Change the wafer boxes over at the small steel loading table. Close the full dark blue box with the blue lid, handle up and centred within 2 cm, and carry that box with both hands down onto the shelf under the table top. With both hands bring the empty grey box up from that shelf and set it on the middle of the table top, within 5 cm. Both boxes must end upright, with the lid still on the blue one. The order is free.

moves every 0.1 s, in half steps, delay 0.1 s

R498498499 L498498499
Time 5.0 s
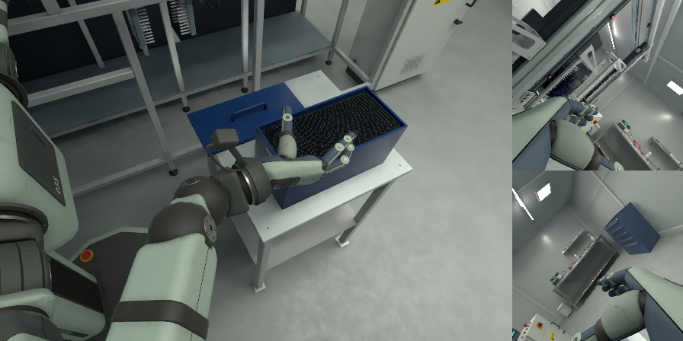C557 R524581325539491592591515462081t513490603i518589604m503590605r489590602e476567225 L473551428598483490490500401081t513510603i518411604m503411605r489410602e363566433

Lm500501500
Li498500500m500516499r500509501
Li496500500m500537488r500536496
Li496500500m501547468r502554473
Li497500500m502535463r502543457
Lm501515473r502520463
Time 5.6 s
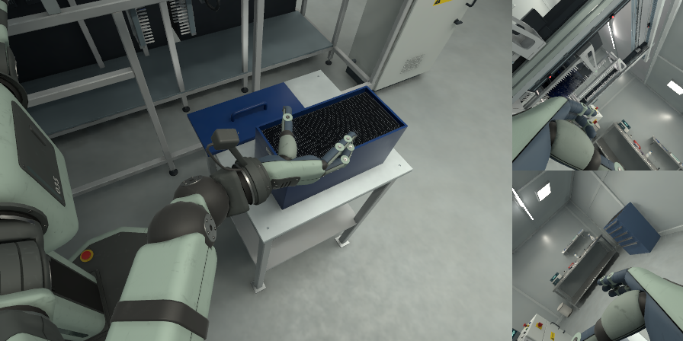C557 R524581325539491592591515462081t513490603i518589604m503590605r489590602e476567225 L473551428598483490490500401065t513510603i514411604m504456584r490458587e363566433

hold
Lm500501495r500501494
Lm500500496r500499495
R498506499499498502500 L502510497506502506500t500497501i500503501
R500516496498494503500 L511530497515506518500t500493501i500507501e498526511
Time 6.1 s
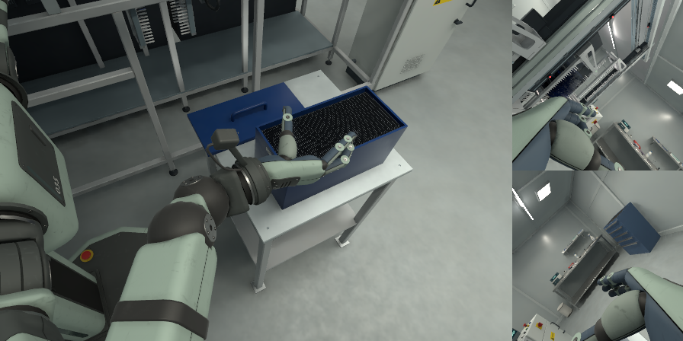C557 R524581325539491592591515462081t513490603i518589604m503590605r489590602e476567225 L474551428598484490490501401061t513511603i513411604m505463563r491467557e363566433

R501528494498490503500 L519548500524510530500t500490501i500509501e499536513
R503534490499488506500 L524560498531514537500t500489500i500510500e499528509
R503538490499486506500 L528568496535516542500t500489500i500510500
R502538489499486506500 L527570498537518543500t500489500i500510500
R502538489497486505500 L527572498538518541500t500489500i500511500
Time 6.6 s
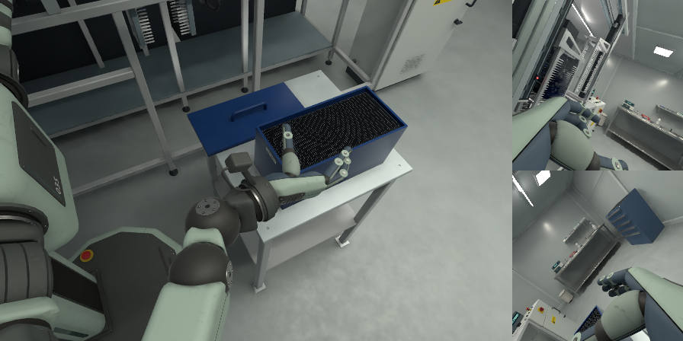C557 R525590324530495595594518471081t513490603i518589604m503590605r489590602e475578218 L480567427596519479475520405038t513495604i513426605m505463562r491466555e363571435

R503540490496486507500 L525576497539520540500t500495500i500505500
R505540491496486507500 L524574495541522536500t500497500i500505500
R503540490498486508500 L523574497542526535500t500498500i500504500
R503538490499486506500 L520574498543528530500t500497500
R504540489497486505500 L516574496542530527500t500496500
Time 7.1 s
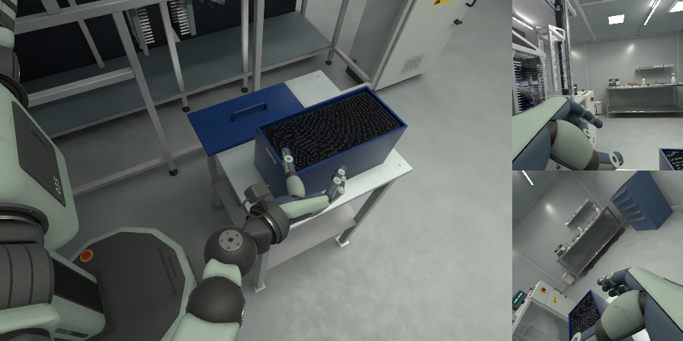C557 R526601321518499598596523483081t513490603i518589604m503590605r489590602e471587213 L486589427577558475446539425025t513487605i513436605m505463562r491466555e367571435

R503540490496486507500 L515576495543532526500t501489498i501511498r500500499
R503538490498486508500 L514576497544532524500t500499500i500501500r501500500
R505538491496486507500 L513574498544534519500t500493499i500506499r501500500
R505540491497486505500 L511574497544536517500t499504501i499495501r500500501
R503540490497486505500 L508576498545536515500
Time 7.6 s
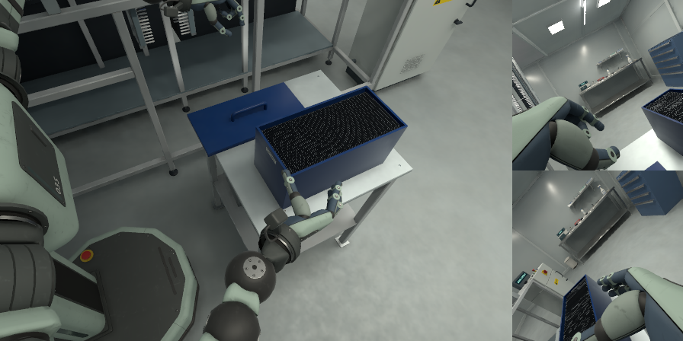C557 R527612319505503600596528494081t513490603i518589604m503590605r489590602e469590211 L490610426556581483420548464015t513480604i513442605m505463562r492466555e373571436

R503536490496486507500 L507574497544538512500
R503536490498488508500 L505574496543540509500
R505536491499488506500 L504572498543540507500
R505536491497488505500 L502572497542540504500
R503536490497486505500 L502572497543542502500
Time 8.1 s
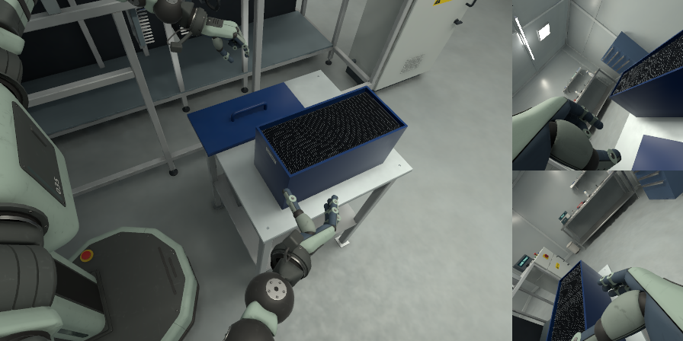C557 R528622317493505600594534505081t513490603i518589604m503590605r489590602e470591212 L492630426545589501411544514021t512484605i513438605m505463562r492466556e382573436

R502536492497486505500 L499572497542542500500
R502536492497488505500 L499572497541542497500
R504534493497488505500 L498570496540544496500
R504532493497488505500 L498568496541544494500
R502532492497488505500 L498568496539544493500
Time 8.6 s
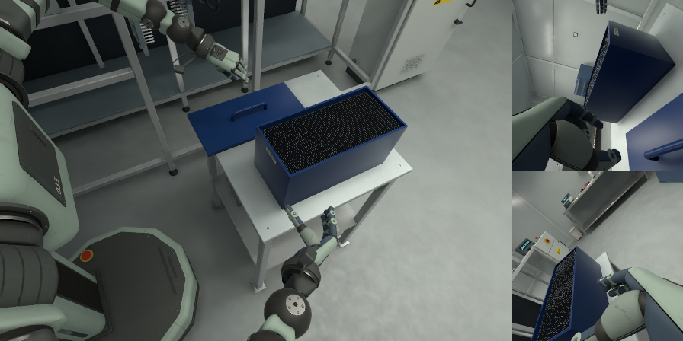C557 R529632315480507598591539515081t513490603i518589604m503590605r489590602e473590215 L492650426550585516428530562021t512484605i513438605m505463562r492466556e392577436

R502532492497490505500 L498566496536542494500e540530496
R502528492497490505500 L497558498532536493500
R503520495498492503500 L497544498525528494500
R499512497 L498526499515518498500
L498510499
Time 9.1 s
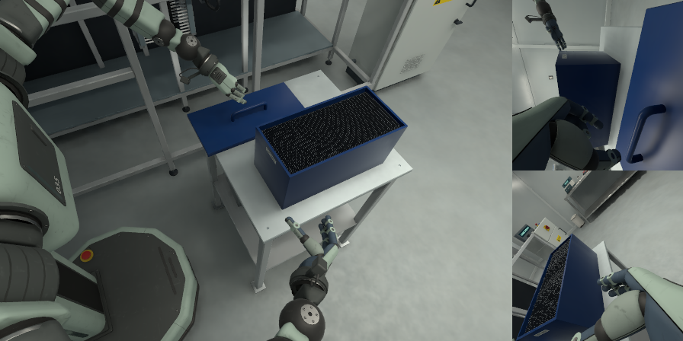C557 R530640313472509595588543522081t513490603i518589604m503590605r489590602e478590219 L492665425560577521454512588021t512484605i513438605m505463562r492466556e401583435

hold
hold
hold
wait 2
R498496499 L497496501
hold
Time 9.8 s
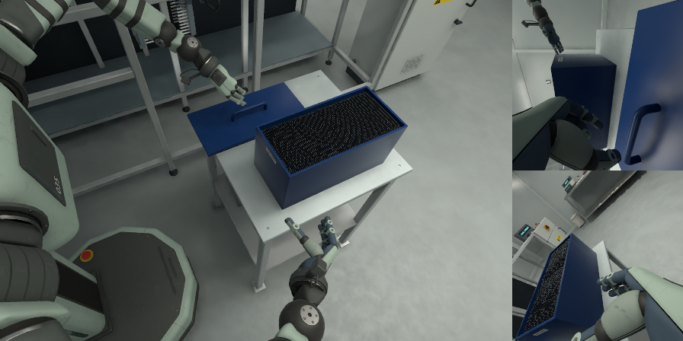C557 R530640313472509596588543522081t513490603i518589604m503590605r489590602e478590219 L492666425561577521455510589021t512484605i513438605m505463562r492466556e402583435

hold
hold
L510516503501500498500
L523532509
L527544509
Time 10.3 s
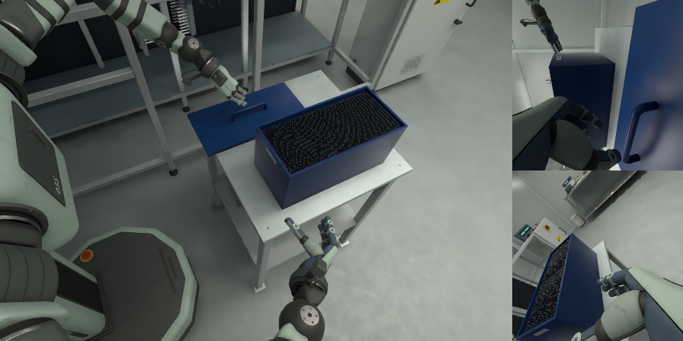C557 R530640313472509596588543522081t513490603i518589604m503590605r489590602e478590219 L493668426561576522455510589021t512484605i513438605m505463562r492466556e403584434

L524546510
L518540506
L511530502
L504516500
hold
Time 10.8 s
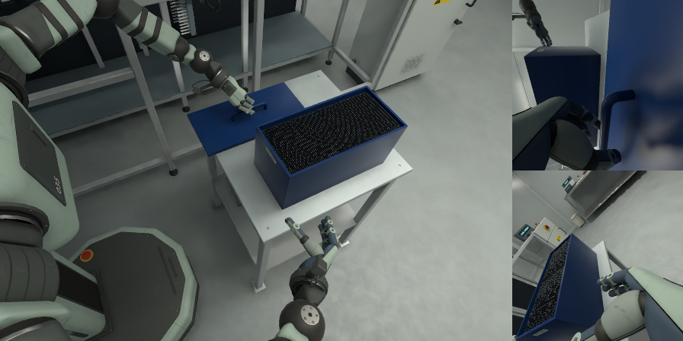C557 R530640313472509596588543522081t513490603i518589604m503590605r489590602e478590219 L499678428561576522455510589021t512484605i513438605m505463562r492466556e410594432

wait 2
Lt500495500i500504500
Lt500493500i500505500
Li500505500
Lt500494500i500505500
Lt500495500i500505500
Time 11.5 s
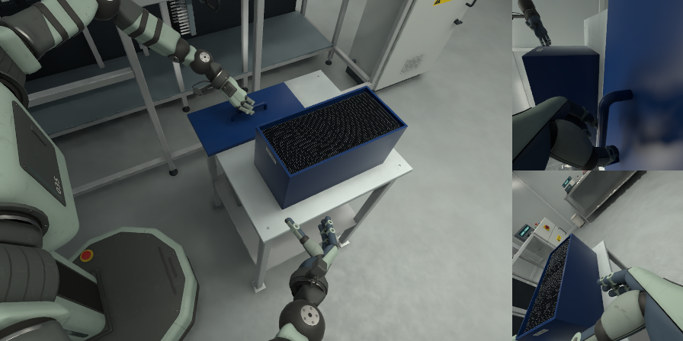C557 R530640313472509596588543522081t513490603i518589604m503590605r489590602e478590219 L499678428561576522455510589013t512478605i513442606m505463562r492466556e411595431

Lt500496500i500506500
Lt500495500i500506500
Lt500495500i500506500
Lt500495500i501506500
Lt500494500i500501500
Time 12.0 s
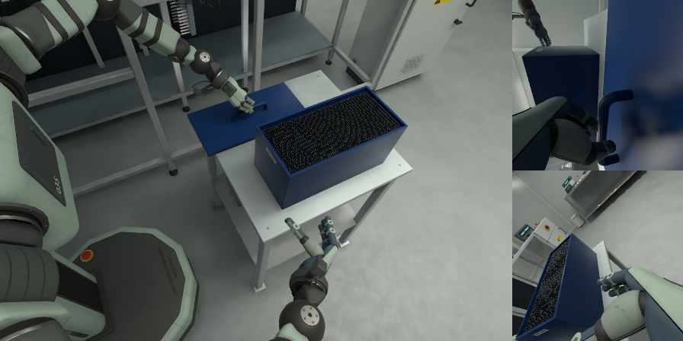C557 R530640313472509596588543522081t513490603i518589604m503590605r489590602e478590219 L499678428561576522455510589003t513471605i513449606m505463562r492466556e411595431

Lt500497499i501505499
Lt500493497i501509497m500500499r500500498
Lt501489496i502514495m501500497
Lt501487495i502515494r500500497
Lt501486495m500500497
Lm500500497r500500498
